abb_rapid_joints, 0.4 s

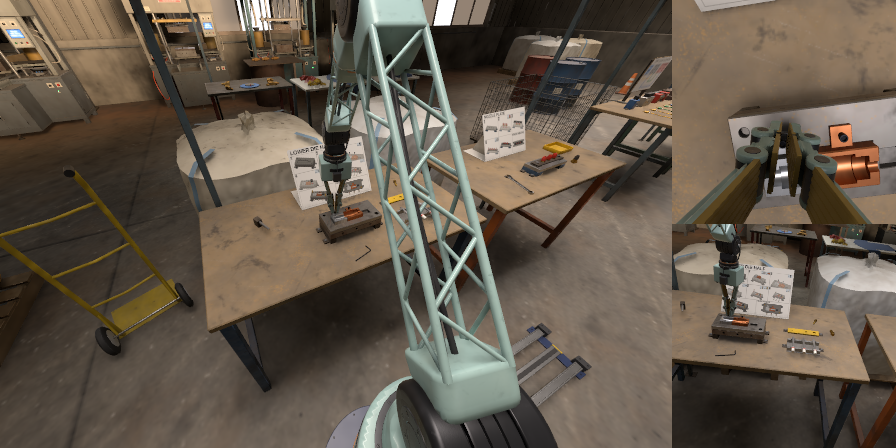R joints 13 45 96 1 38 1, 829 -185 114, 0 1 -100, -26 -96 -1, 7. Torso joints 189. Base. Camera 56 174 775, 67 -32 -67, -43 -90 0
MoveAbsJ [13.2,45.2,96.5,0.9,38.3,1.4], vmax, fine, tool0;
g_MoveTo 7.4;
Set_torso [188.8];
Set_base [0.0,0.0,0.0];

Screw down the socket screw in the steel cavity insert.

MoveAbsJ [13.2,45.2,96.4,0.5,38.4,10.4], vmax, fine, tool0;
g_MoveTo 22.4;
